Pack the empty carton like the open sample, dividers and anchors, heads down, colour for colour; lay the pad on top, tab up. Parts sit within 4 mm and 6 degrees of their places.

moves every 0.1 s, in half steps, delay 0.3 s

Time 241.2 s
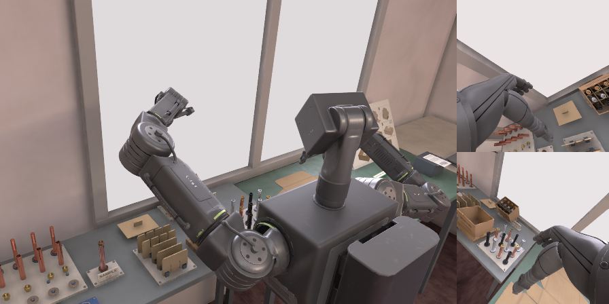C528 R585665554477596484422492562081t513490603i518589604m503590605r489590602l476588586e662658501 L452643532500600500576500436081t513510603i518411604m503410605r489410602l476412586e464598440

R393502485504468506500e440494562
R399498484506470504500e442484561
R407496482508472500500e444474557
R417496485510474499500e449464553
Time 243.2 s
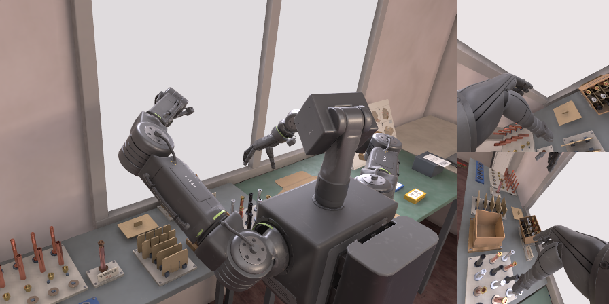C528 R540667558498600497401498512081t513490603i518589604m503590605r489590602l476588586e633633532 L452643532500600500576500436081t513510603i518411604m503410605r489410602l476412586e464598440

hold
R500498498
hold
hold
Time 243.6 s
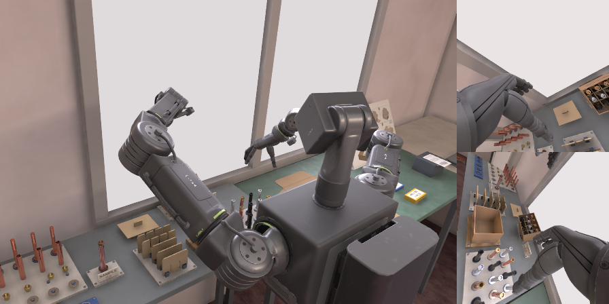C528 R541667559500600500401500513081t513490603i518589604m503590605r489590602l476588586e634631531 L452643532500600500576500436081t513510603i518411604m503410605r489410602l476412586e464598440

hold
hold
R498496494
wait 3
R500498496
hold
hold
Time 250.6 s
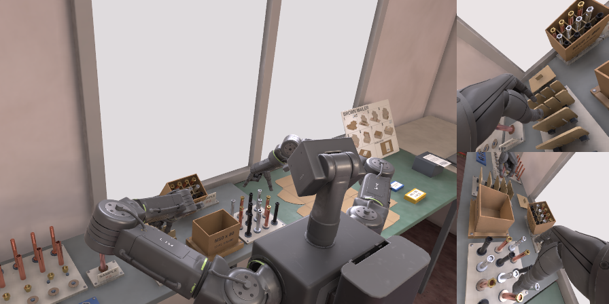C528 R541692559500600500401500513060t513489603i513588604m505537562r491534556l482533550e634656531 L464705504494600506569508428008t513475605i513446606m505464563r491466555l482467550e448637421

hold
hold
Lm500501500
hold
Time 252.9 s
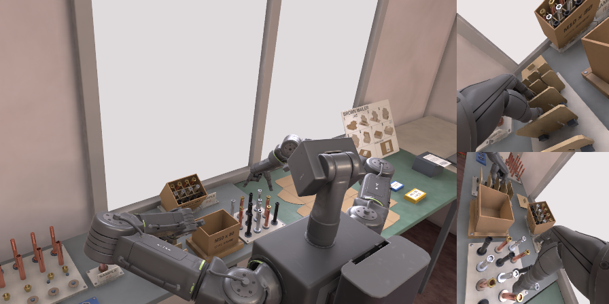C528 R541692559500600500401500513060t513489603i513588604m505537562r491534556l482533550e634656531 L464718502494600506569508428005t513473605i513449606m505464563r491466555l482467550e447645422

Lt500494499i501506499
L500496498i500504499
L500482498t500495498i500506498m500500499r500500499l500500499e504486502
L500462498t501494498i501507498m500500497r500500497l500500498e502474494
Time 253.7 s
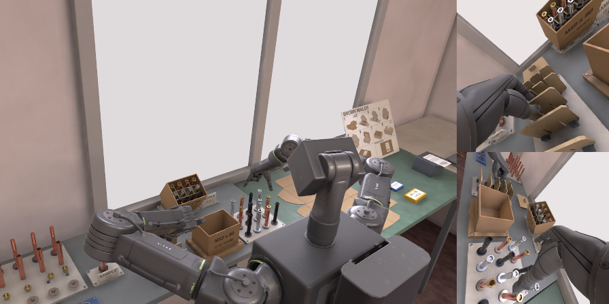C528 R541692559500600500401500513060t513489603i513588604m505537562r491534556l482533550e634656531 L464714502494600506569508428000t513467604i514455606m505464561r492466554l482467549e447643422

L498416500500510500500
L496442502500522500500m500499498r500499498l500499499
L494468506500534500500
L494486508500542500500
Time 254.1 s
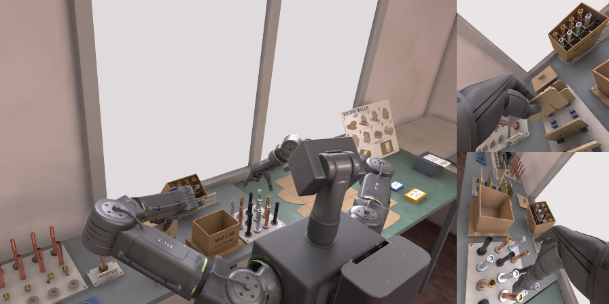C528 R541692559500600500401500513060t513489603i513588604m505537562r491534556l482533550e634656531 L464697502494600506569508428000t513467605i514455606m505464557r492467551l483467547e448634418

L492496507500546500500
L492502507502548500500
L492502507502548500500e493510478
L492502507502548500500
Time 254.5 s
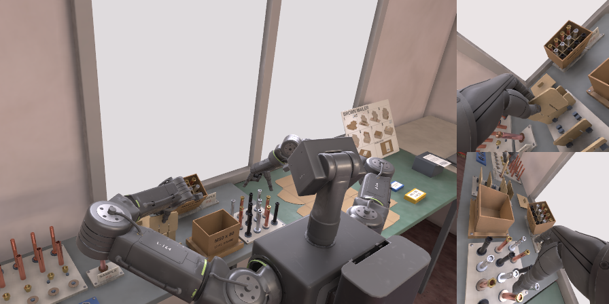C528 R541692559500600500401500513060t513489603i513588604m505537562r491534556l482533550e634656532 L464691503496600506554508416000t513467605i514455606m505463556r492466550l482466546e447632413

L491502509500548500500
L491502509500548500500
L491504509502548500500
L492502507502548500500
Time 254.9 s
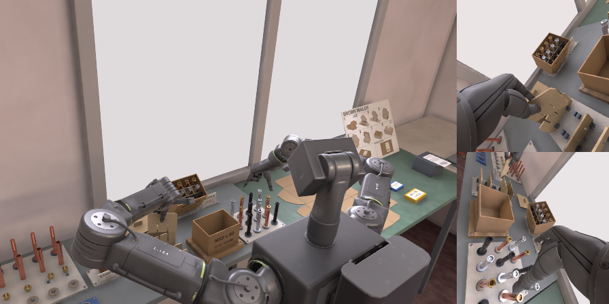C528 R541692559500600500401500513060t513489603i513588604m505537562r491534556l482533550e634656531 L462692505497600508529508405000t513467605i514455606m505463556r492466550l482466546e446634409

L492504507502548500500
L491502509500548500500
L491504509500548500500
L491502509500550500500t502494498r500499499l500499499
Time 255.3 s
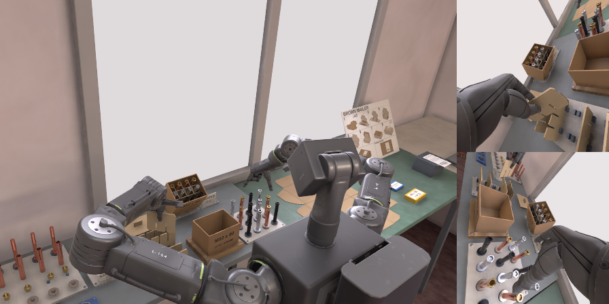C528 R541692559500600500401500513060t513489603i513588604m505537562r491534556l482533550e634656532 L461693507500600508501508400000t513467605i514455606m505463556r492466550l482466546e445637408

L491504509502550500500
L493502510502550500500
L493504510502548500500
L494502508500548500500e504530538
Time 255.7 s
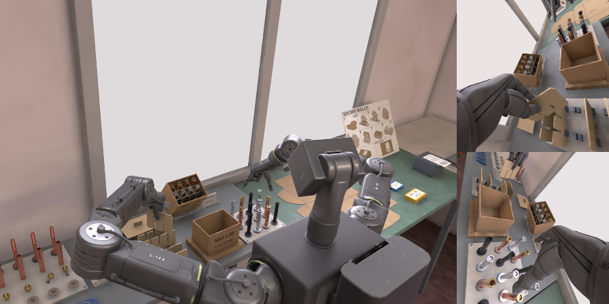C528 R541692559500600500401500513060t513489603i513588604m505537562r491534556l482533550e634656531 L459693509502600508474508404000t513467605i514455606m505463556r492465549l482466545e444642409

L492504507500548500500e507524545
L493502510500548500500
L496502508502540500500
L496500506502532500500
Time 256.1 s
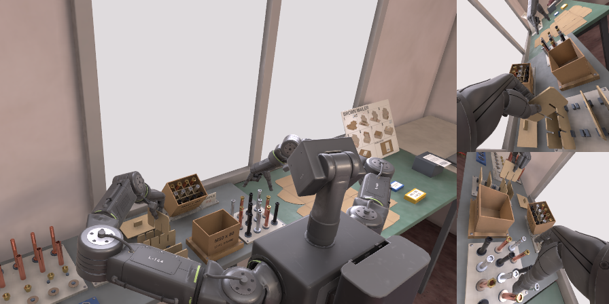C528 R541692559500600500401500513060t513489603i513588604m505537562r491534556l482533550e634656531 L458694510504600507448508415000t513467605i514455606m505463556r492465549l482465545e444648414

L498500502502520500500
R500498496 L498500500500512502500
hold
hold
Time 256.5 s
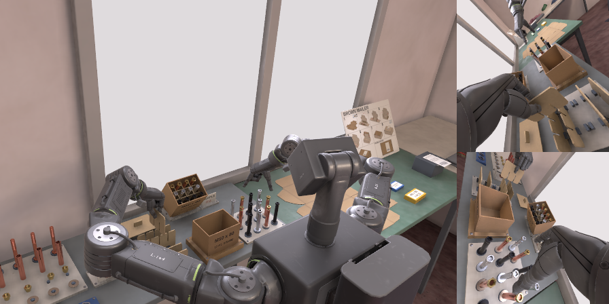C528 R541692559500600500401500513060t513489603i513588604m505537562r491534556l482533550e634655531 L457694512506600506431509429000t513467605i514455606m505463556r492465549l482465545e445651420

hold
L500512500502500498500
L500524502
L500536502504500496500
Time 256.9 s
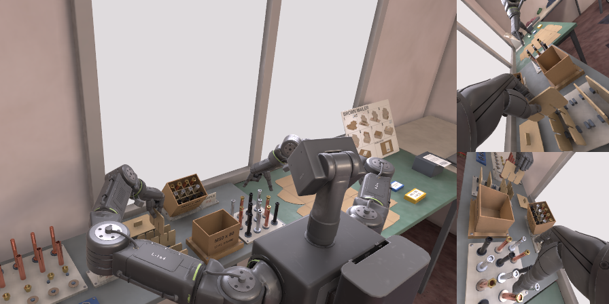C528 R541692559500600500401500513060t513489603i513588604m505537562r491534556l482533550e634655531 L457695512506600506428508431000t513467605i514455606m505463556r492465549l482465545e446652422

L500542500
L500558498
L500572496e502532506
L500580498e503534508
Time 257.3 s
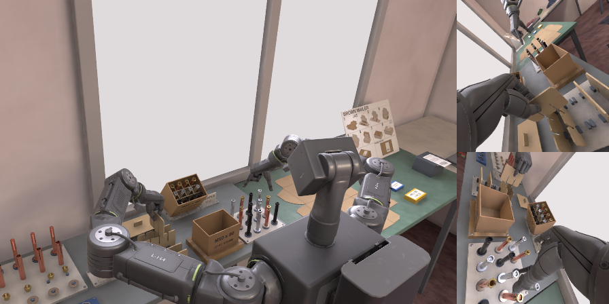C528 R541692559500600500401500513060t513489603i513588604m505537562r491534556l482533550e634655531 L457699513507599507428510431000t513467605i514455606m505463556r492465549l482465545e446654422

Re498504502 L500578498
L502562498
L502542498t500496499i500505498
L502522496t500499500i500502500
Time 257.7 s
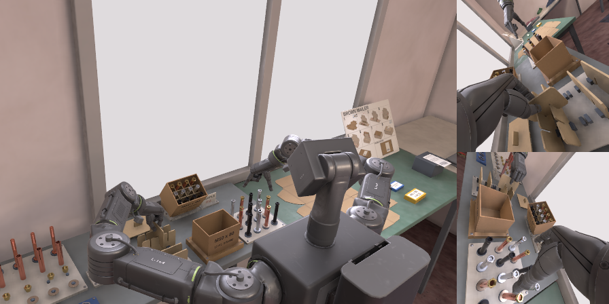C528 R541692559500600500401500513060t513489603i513588604m505537562r491534556l482533550e634656531 L457711513507599508428511431000t513467605i514455606m505463556r492465549l482465545e446659423

L500510496t500501500i500499500
Li500499500
Lt501502500i500498500
Lt501503500i500497500
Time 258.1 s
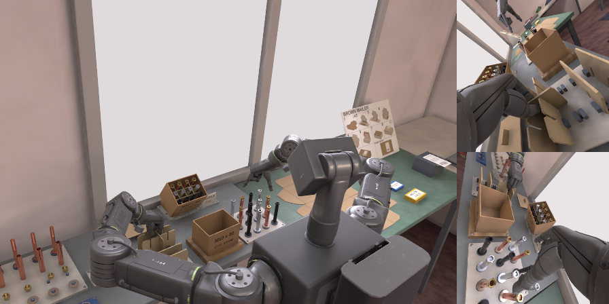C528 R541692559500600500401500513060t513489603i513588604m505537562r491534556l482533550e634656531 L457718513507599508428511431000t513468605i514455606m505463556r492465549l482465545e446663424

Lt500505500i499494500m500500501r500500501l500500501
Lt499503500m500501503r500501503l500501502
Lm500501503r500501504l500501503
Lm500501503r500501504l500500502
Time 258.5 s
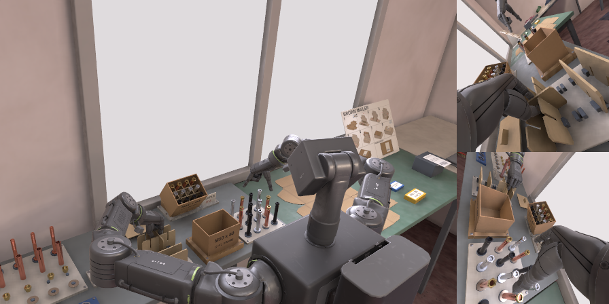C528 R541692559500600500401500513060t513489603i513588604m505537562r491534556l482533550e634656531 L457718513507599508428511431000t514470605i514452606m505463556r492465549l482465545e446663423

Lm500501503l500500501
Lm500500502r500500502l500500501
Lm500500502l500500501
Ll501501502
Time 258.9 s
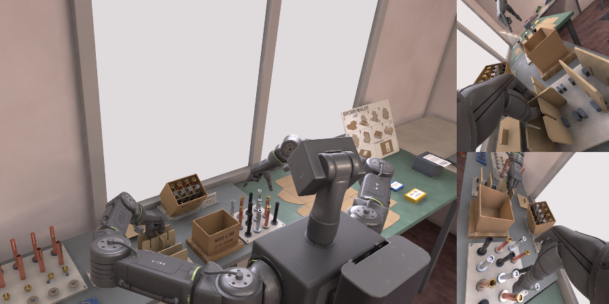C528 R541692559500600500401500513060t513489603i513588604m505537562r491534556l482533550e634656532 L457718513507599508428511431004t513473605i513448606m506464560r492466554l482466548e446663423

Lm500499501
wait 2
L500484498
L502468498
L502454496500496500500
L504450494500492500500
L507458490500480500500
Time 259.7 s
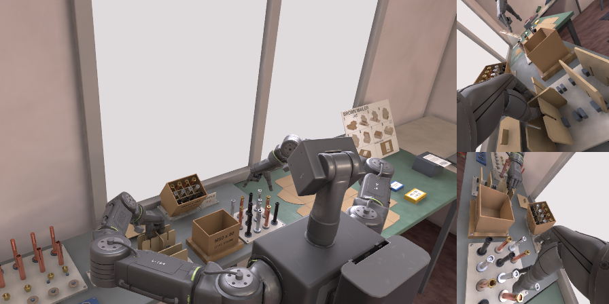C528 R541692559500600500401500513060t513489603i513588604m505537562r491534556l482533550e634656531 L457718513507599508428511431005t513473605i513448606m506463562r492466555l482467550e446663423

L509470485500468500500
L511484481500458500500
L513492479500454500500
L515496479500454500500
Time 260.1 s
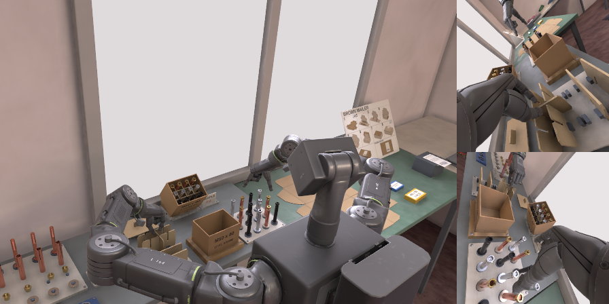C528 R541692559500600500401500513060t513489603i513588604m505537562r491534556l482533550e634656531 L457710512507599508431510428005t513473605i513448606m506463562r492466555l482467550e445659421

L517498479500454500500
L517498481498454498500e499452476
L515498481498454498500
L515498481500454498500
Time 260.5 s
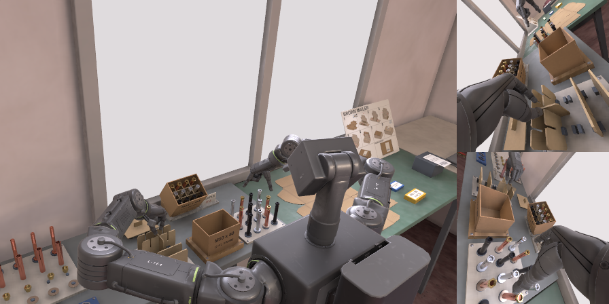C528 R541692559500600500401500513060t513489603i513588604m505537562r491534556l482533550e634656531 L459708510504599509451510413005t513473605i513448606m506463562r492466555l482467550e443654413

L515498479500454500500
L515498479500454500500
L517498479498454500500
L515498481500452498500
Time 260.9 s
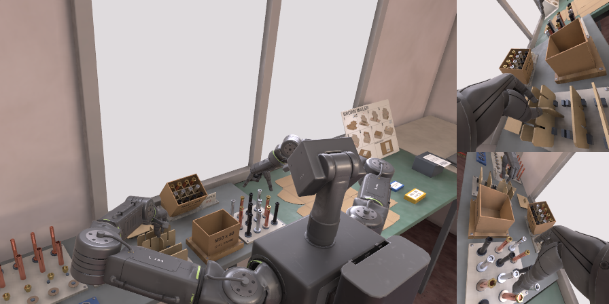C528 R541692559500600500401500513060t513489603i513588604m505537562r491534556l482533550e634656532 L461708507502600509476509403005t513473605i513448606m506463562r492466555l482467550e443646410

L515498481500452498500e500500500
L513498481500452500500
L513496481500452500500
L515498481500452500500
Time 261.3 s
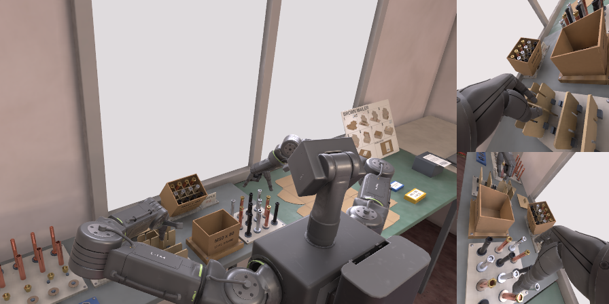C528 R541692559500600500401500513060t513489603i513588604m505537562r491534556l482533550e634656532 L464708503500600509502509400005t513473605i513448606m506463562r492466555l482467550e444641408

L515498481500452500500
L515498481500454500500
L515498481500454500500
L513498481500454500500e508496533
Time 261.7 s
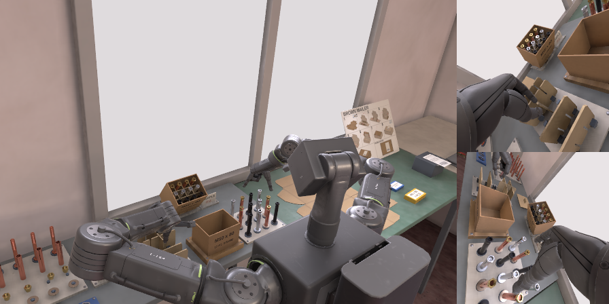C528 R541692559500600500401500513060t513489603i513588604m505537562r491534556l482533550e634656532 L466708500498600509529509405005t513473605i513448606m506463562r492466555l482467550e444642409

L513498481498454500500e510492537
L511498485498462500500e512488537
L509498487498470500500e510484529
hold
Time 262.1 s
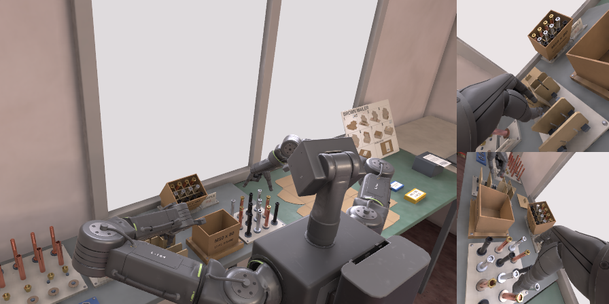C528 R541692559500600500401500513060t513489603i513588604m505537562r491534556l482533550e634656532 L468708498496600508553509416005t513473605i513448606m506463562r492466555l482467550e444643412

hold
L502500496500498500500
hold
hold
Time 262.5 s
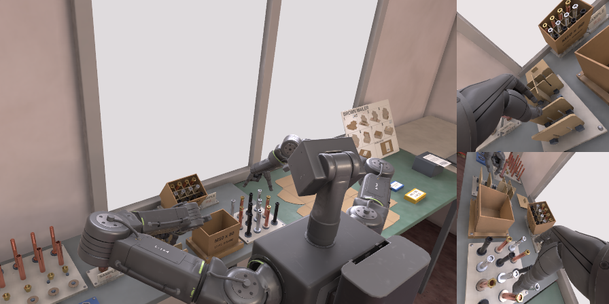C528 R541692559500600500401500513060t513489603i513588604m505537562r491534556l482533550e634656532 L470708495494600506568508427005t513473605i513448606m506463562r492466555l482467550e446641417

hold
L498512496
L498526496
L498540496
L498546496
L500544496
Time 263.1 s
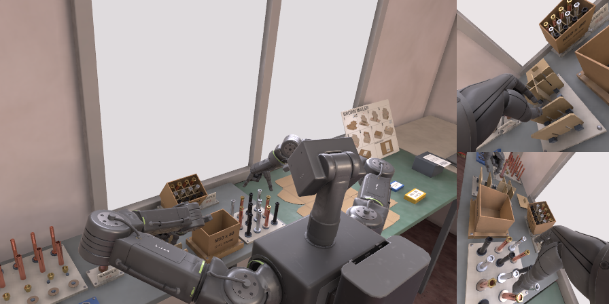C528 R541692559500600500401500513060t513489603i513588604m505537562r491534556l482533550e634656532 L470708495494600506569508428005t513473605i513448606m506463562r492466555l482467550e446641417

L500534496
L500520498
hold
hold
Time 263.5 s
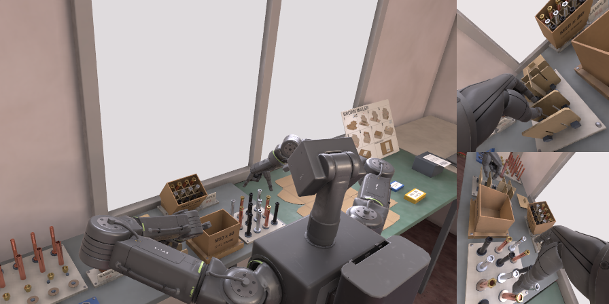C528 R541692559500600500401500513060t513489603i513588604m505537562r491534556l482533550e634656532 L469715495494600506569508428005t513473605i513448606m506463562r492466555l482467550e445645419

Lt500496500i501505500
Lt500494500i501507500
Lt500494500i501507500
Lt500494500i501507499
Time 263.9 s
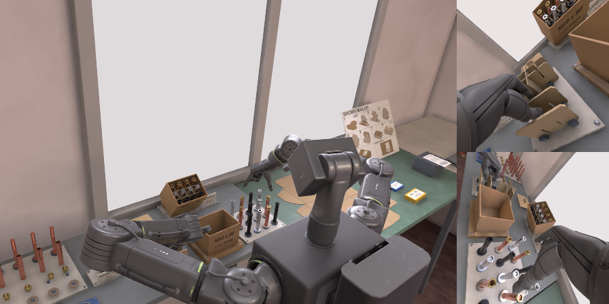C528 R541692559500600500401500513060t513489603i513588604m505537562r491534556l482533550e634656532 L469718495494600506569508428005t513473605i513448606m506463562r492466555l482467550e445647419

L500496498t500497499
L500482498t501493497i501508497m500500498r500500499l500500499e504486502
L500462498m500500497r500500497l500500498e502474494
L500428498t501491497i501508497e503456484
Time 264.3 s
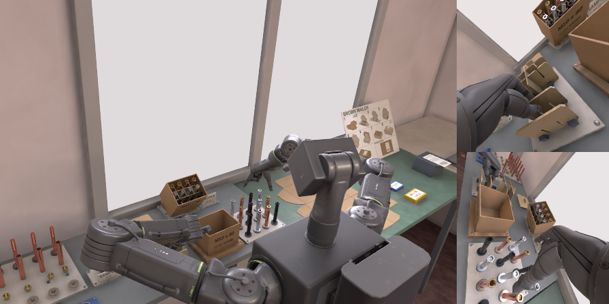C528 R541692559500600500401500513060t513489603i513588604m505537562r491534556l482533550e634656532 L469718495494600506569508428000t513467605i514454606m506463562r492466555l482467550e445647419

L500400496t501492498m500500497l500500498e505444476
L502388496r500500498l500500498e513424477
L502392498500502500500e517424477
L500416504500510500500m500500498r500499498l500499498e513442477
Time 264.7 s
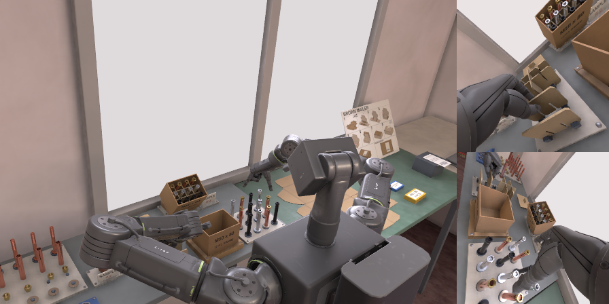C528 R541692559500600500401500513060t513489603i513588604m505537562r491534556l482533550e634656532 L469713495494600506569508428000t513467604i514456606m506463560r492466553l482467548e446643418

L498440508500522500500
L493466514500532500500
L493484518500542500500e490516475
L491498519500546500500
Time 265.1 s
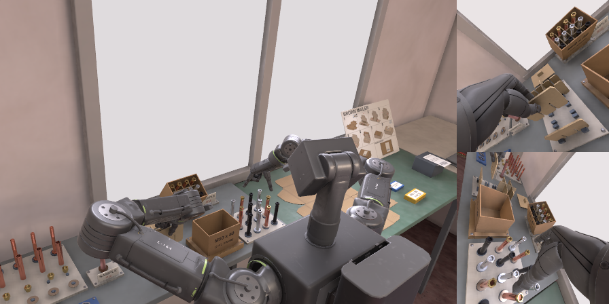C528 R541692559500600500401500513060t513489603i513588604m505537562r491534556l482533550e634656532 L470695495494600506568508427000t512467605i514455606m506463557r492466551l482467546e448631414

L493502520500548500500
L493504520502548500500
L493502522502548500500
L493504522502548500500
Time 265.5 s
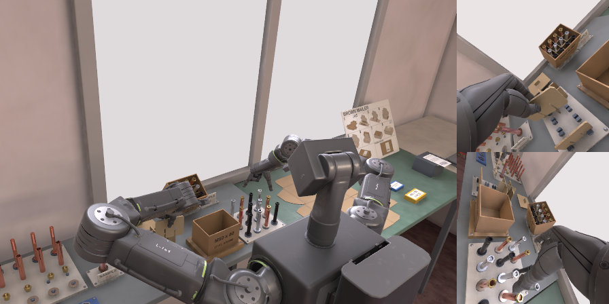C528 R541692559500600500401500513060t513489603i513588604m505537562r491534556l482533550e634656532 L469691498496600507551508414000t513466605i514455606m506463556r492465550l482466545e447632410

L493502522502548500500
L493502522502548500500
L493502522500548500500e498510508
L493502522500548500500e499510514
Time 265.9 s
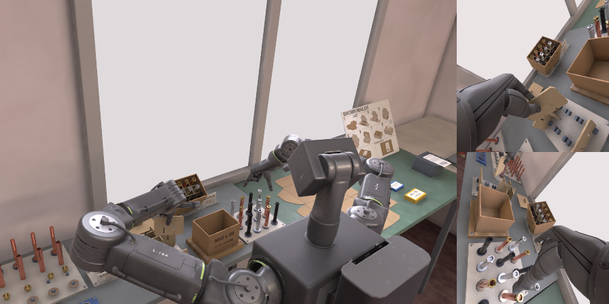C528 R541692559500600500401500513060t513489603i513588604m505537562r491534556l482533550e634656532 L467692502498600508525508404000t513466605i514455606m506463556r492465550l482466545e445635407

L493502522500550500500e497518516
L493502522502550500500e497528522
L493504520502550500500
L493504520502548500500
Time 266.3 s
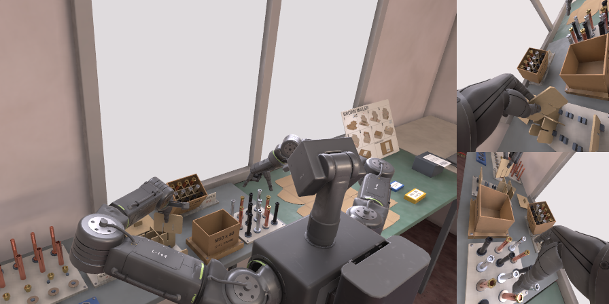C528 R541692559500600500401500513060t513489603i513588604m505537562r491534556l482533550e634656532 L466693506500600508498508400000t513466605i514455606m506463556r492465550l482466545e445637408

L493504520500548500500
L495502522500548500500
L495502522502550500500
L495502522502550500500
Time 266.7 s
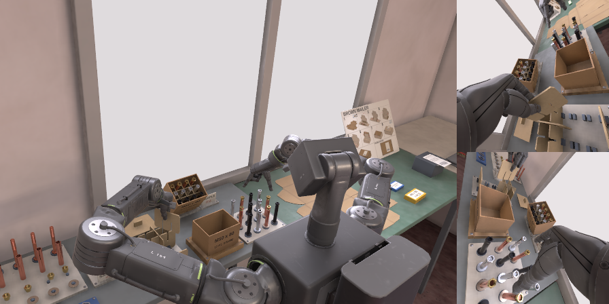C528 R541692559500600500401500513060t513489603i513588604m505537562r491534556l482533550e634656532 L465693510502600508470508405000t513466605i514455606m506463556r492465550l482466545e444642412

L493504520502548500500
L495502518500540500500
L497502512500530500500
L498500508500518500500
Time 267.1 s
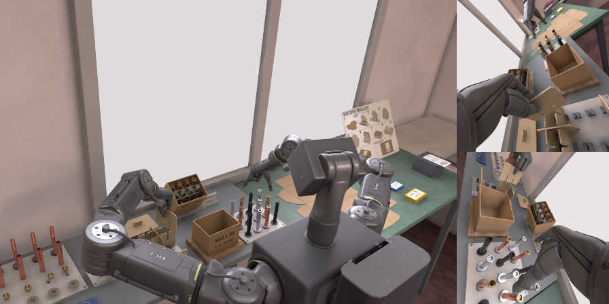C528 R541692559500600500401500513060t513489603i513588604m505537562r491534556l482533550e634656532 L464694514505600507445508417000t513466605i514455606m506463556r492465550l482466545e445649419

L498500502502510500500
hold
hold
hold
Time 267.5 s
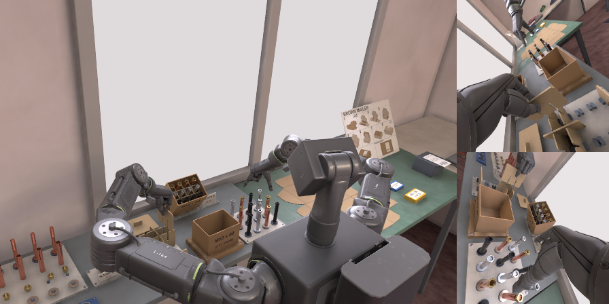C528 R541692559500600500401500513060t513489603i513588604m505537562r491534556l482533550e634656532 L463695517506600505430508429000t513466605i514455606m506463556r492465550l482466545e447652425

L500512498500500504500e502498506
L498524498e502504506
L498540498498500504500e503508508
L498550496
